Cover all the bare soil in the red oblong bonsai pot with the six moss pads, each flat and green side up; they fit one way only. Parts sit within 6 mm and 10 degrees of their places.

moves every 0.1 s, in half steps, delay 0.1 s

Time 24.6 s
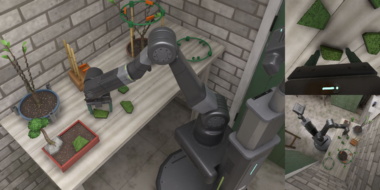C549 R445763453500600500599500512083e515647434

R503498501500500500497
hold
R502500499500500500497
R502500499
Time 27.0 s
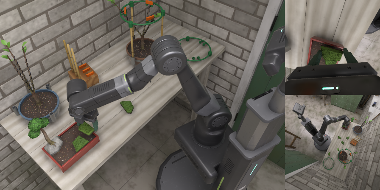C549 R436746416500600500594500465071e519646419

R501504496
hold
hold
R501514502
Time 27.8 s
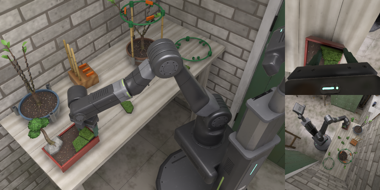C549 R436753416500600500594500465071e516647418

hold
hold
hold
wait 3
R508478504
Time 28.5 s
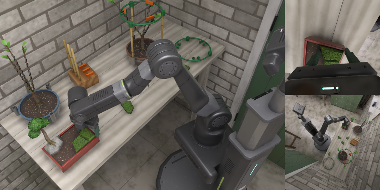C549 R436753416500600500594500465080e516648418

R519462506500500500477
R548466518
R577480530
R601490539
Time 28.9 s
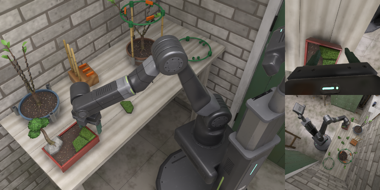C549 R445746419500600500594500465080e526641421

R612498546
R613502551
R613502556
R610502561
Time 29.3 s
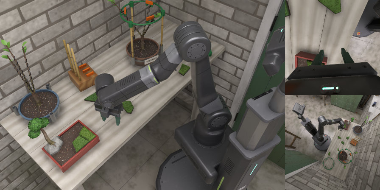C549 R470747430499600500594500465057e545633427

R610502565502502499500
R606502568
R603504572
R599504577499500498500
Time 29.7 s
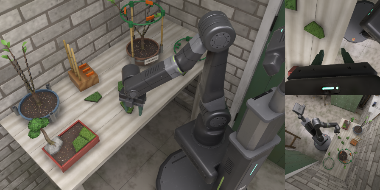C549 R491747443499600500593501464057e564629431

R596502582
R591502586
R588504589502502499500
R585504594
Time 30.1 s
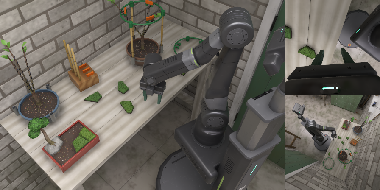C549 R512748461499600499593500464057e576629431

R582502597
R576502599
R573504602
R569504608
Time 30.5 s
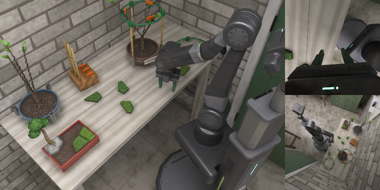C549 R530749482499600499593501463057e576629432

R566504611
R562504614
R558506614
R550512608501502497500
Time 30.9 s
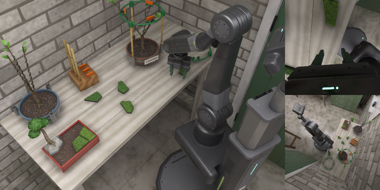C549 R546750509499600499593501463057e568630444

R542518598
R529526569
R514530537
R504520518
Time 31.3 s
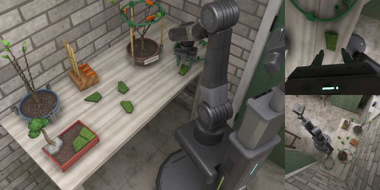C549 R553755523500600499593500462057e564633458

hold
R500500500
hold
hold
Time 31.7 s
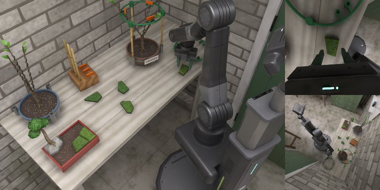C549 R553757524500600500593500462057e563633460

hold
hold
R499500498
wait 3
R499514498500500500497
R497528497
R497528497
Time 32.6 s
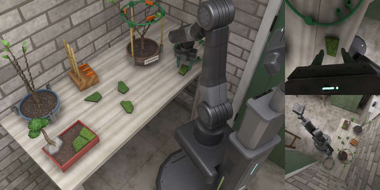C549 R553761524500600500593500462055e562634462

R499520498
R502510499501500502497
hold
hold
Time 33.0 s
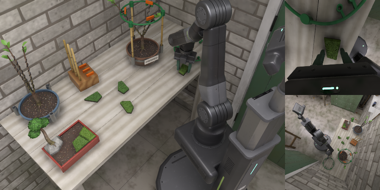C549 R553763524499600500593500462051e561635464

R499498498500500500497
hold
R500498500500500500497
hold
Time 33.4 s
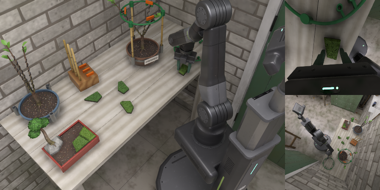C549 R553763524499600500593500462045e561635464

R499500498502500499497
hold
R501500497500500500497
hold
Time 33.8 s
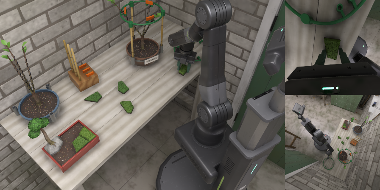C549 R553763524500600500593500462042e561634464

hold
hold
R494482496500504500500
R485466486500508500497
R462464466500520500500
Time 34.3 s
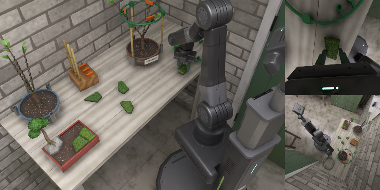C549 R551759523500600500591500459041e562633460

R437470447500532500500
R420470434500542500500
R413468425500548500500
R409470422498550501500
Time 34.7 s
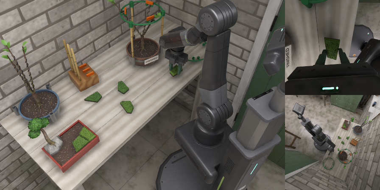C549 R534752509500600501575500434040e563631447

R409472420498550501500
R409472420498552501500
R409474420499554503500
R409476420501552502500
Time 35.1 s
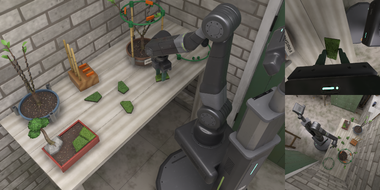C549 R514747492500600500543500410040e563630440

R411478420500552500500
R410480418498552501500
R410482418499550503500
R410484418499546503500
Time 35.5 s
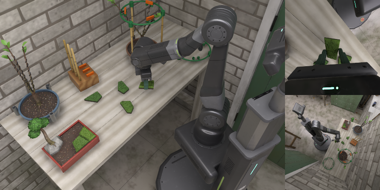C549 R494742474501600501505501400040e560630436

R410486416499542503500
R411488415498538501500
R411490415498536501500
R411492415498530501500
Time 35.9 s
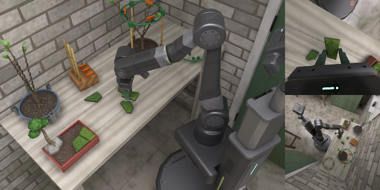C549 R472739453501600501472501404040e550632433

R411492415499524503500
R411496415499520503500
R411498413498518501500
R413500413498514501500
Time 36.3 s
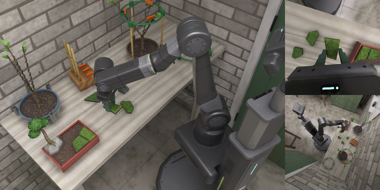C549 R455738436501600500459501409040e536636428

R415502414499508503500
R415504414499506503500
R415504412500504500500
R415506412500502500500
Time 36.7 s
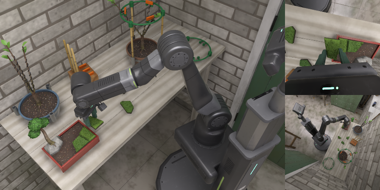C549 R435739416501600501455501411040e521644419

R417508413498502501500
R419508413
R421508412499502503500
R428508420
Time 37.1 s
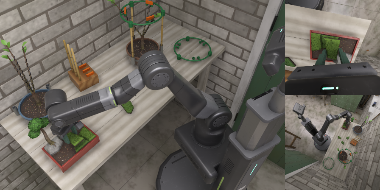C549 R417741397500600500453500412040e505658409

R441510435500502500500
R464520461
R484526484
R497516497499500503500
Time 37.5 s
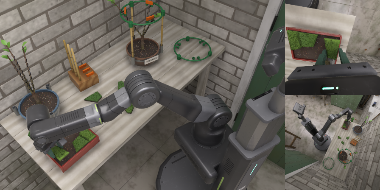C549 R408745387501600501452501412040e497668403

hold
hold
R501498502
R501502502
R501514504
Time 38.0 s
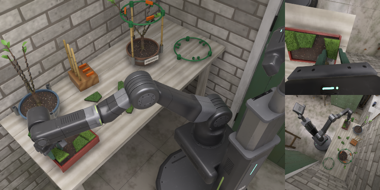C549 R408747387500600500452500412040e497668403

R502528506
R502528506
R503520503500500500509
R501510502
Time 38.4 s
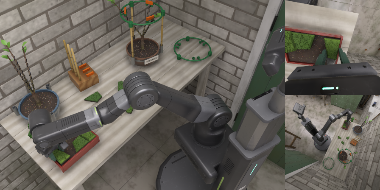C549 R408752387500600500452500412040e496669403

hold
hold
R503498501
hold
hold
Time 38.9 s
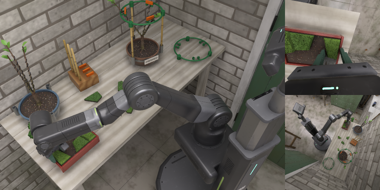C549 R408753387500600500452500412049e496669403

hold
hold
R503498501
R503498503
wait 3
R506480504500496500500
R510464511500488500517
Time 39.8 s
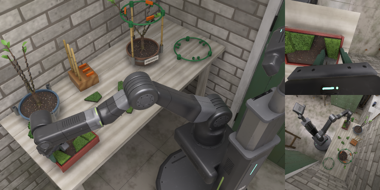C549 R408752388500600500453500412049e497669403

R521470531498470501500
R531486549500452500500
R536492560500440500500
R536494564500436500500
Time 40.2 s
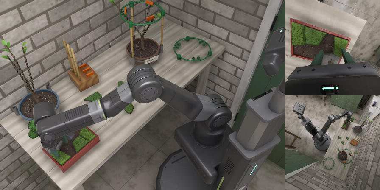C549 R414747397500600500485500401066e502661408

R535494569500436500500
R535494569500436500500
R533494569500436500500
R534496571502436499500
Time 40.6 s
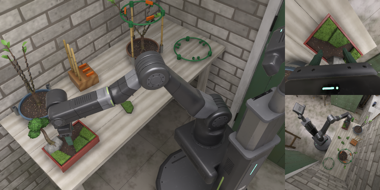C549 R421746411500600500528500404066e508654416

R536496570502436499500
R538496572500436500500
R539498574500436500500
R539500576500436500500
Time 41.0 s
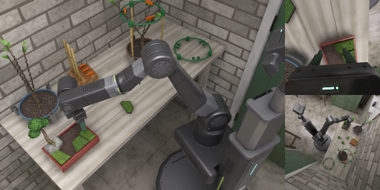C549 R429746429500600500574500433066e514648424

R542500577500436500500
R545500580500436500500
R549504587502436499500
R553504592502436499500
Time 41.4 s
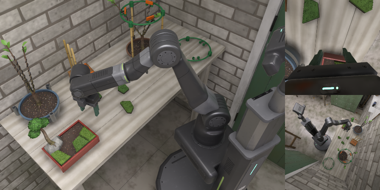C549 R439746447500600500597500477066e520644431

R559504597500438500500
R564506599500440500500
R566508600502442499500
R568510600502446499500
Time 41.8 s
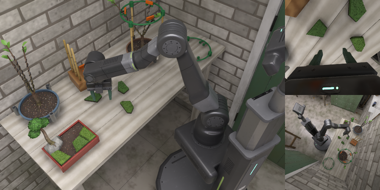C549 R451748466500600500598500517066e526641440

R568508598500450500500
R566508592500456500500
R553512573502466499500
R538518551503476501500
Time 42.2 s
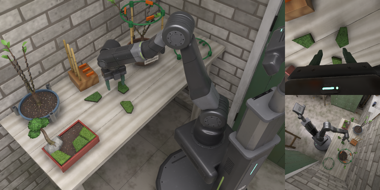C549 R465750487500600499586500551066e531640448

R521528527500488500500
R509534508
R502522499
hold
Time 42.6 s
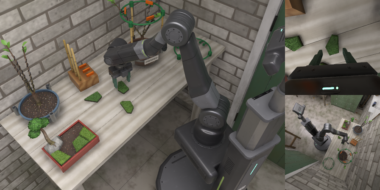C549 R469757492500600499582500557066e529641451

R502498499
hold
R502500499501500502497
R501512497
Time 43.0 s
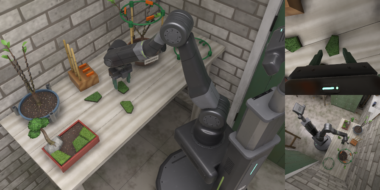C549 R469757492500600500582500557066e529641450

R501524497
R500526500
R502518499500500500497
R502508499
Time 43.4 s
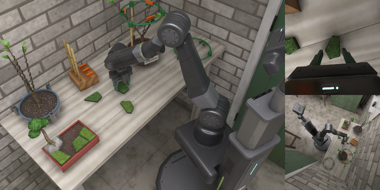C549 R469762492500600500582500557060e526643451

hold
hold
R502498499500500500497
hold
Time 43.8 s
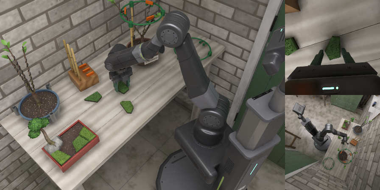C549 R469762492500600500582500557057e526643451

R502498499500500500497
hold
R502498499500500500497
hold
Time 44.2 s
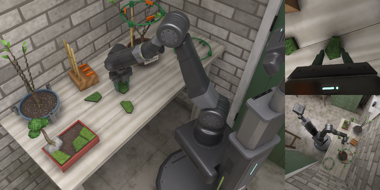C549 R469762492500600500582500557052e526643451

R502498499500500500497
hold
hold
R503498501500500500497
hold
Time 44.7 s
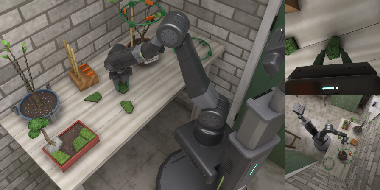C549 R469762492500600500582500557049e526643452

hold
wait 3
R501498497
hold
hold
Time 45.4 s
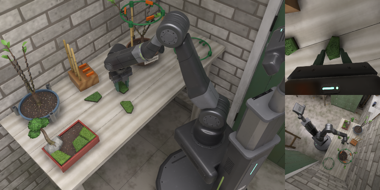C549 R469762491500600500582500558049e526643451

hold
R500480494501506502500
R494462483501514502500
R481458462500528500500
R471468442500546500500
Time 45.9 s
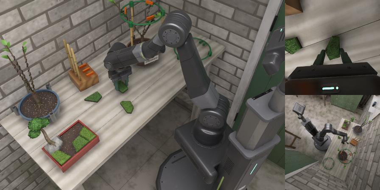C549 R467757489500600500586500551049e528641448

R463474430500556500500
R459476425500560500500
R461480424500562500500
R461482424500562500500
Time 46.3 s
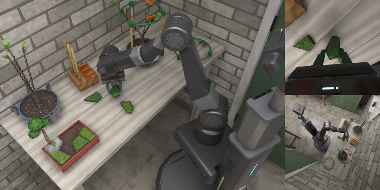C549 R458752473500600501600500510049e528640441

R459482425498562501500
R459482425498562501500
R461482424500564500500
R459482425500564500500
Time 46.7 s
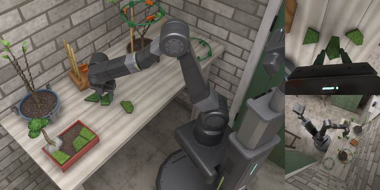C549 R449748456500600500593500463049e524641434

R459484425498562501500
R459486425498562501500
R461486424500562500500
R461488424500562500500
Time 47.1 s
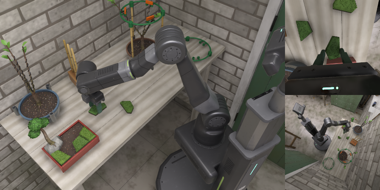C549 R438744437501600500560500420049e520644427

R459488425501562502500
R459490427499562503500
R459492427498562501500
R459494427500562500500
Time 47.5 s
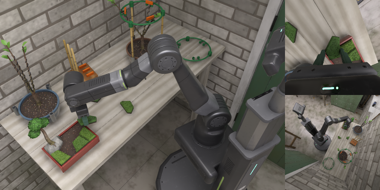C549 R428742421500600500517500401049e514649420

R459496425500562500500
R461498424498562501500
R463504430498558501500
R468508439500552500500
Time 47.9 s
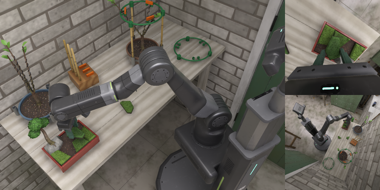C549 R420742406500600500476500403049e507656412

R475514456501538502500
R485516473499524503500
R494510489
R499502498500502500500
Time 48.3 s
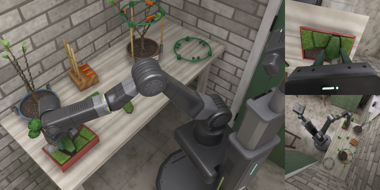C549 R415746397500600500452500412049e503660408

R503498501
hold
hold
hold
hold
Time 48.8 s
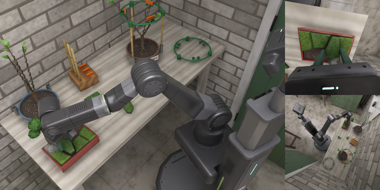C549 R415746397500600500452500412049e503660408

R501500504
hold
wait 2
R501508502
R501518502500502500500
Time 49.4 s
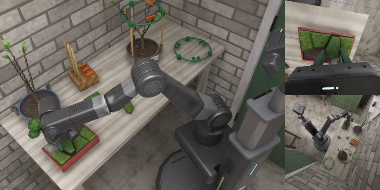C549 R415747398500600500452500412049e503660408

R501520502
R500514500498500501509
R501506502
R503502501500500500500
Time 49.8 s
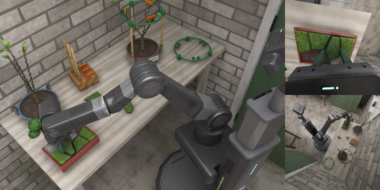C549 R414750398500600500451500413049e502661408

hold
R502498499
hold
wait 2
R502478508500500500504
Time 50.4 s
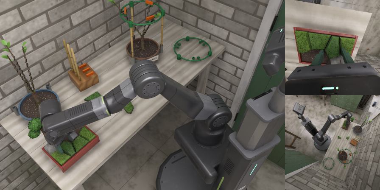C549 R415750398500600500451500413058e502661408

R507462521500498500520
R514468550500494500500
R520486582500492500500
R524498606500488500500
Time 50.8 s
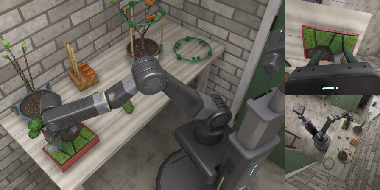C549 R417745405500600500454500411078e505657414

R526506620500486500500
R528510624500486500500
R529510623500486500500
R529510623500488500500
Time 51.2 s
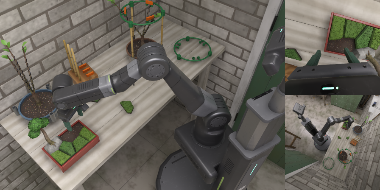C549 R422746432500600500463500407078e508652426

R529510623502488499500
R529510623503486501500
R529512621501486502500
R526518613500488500500
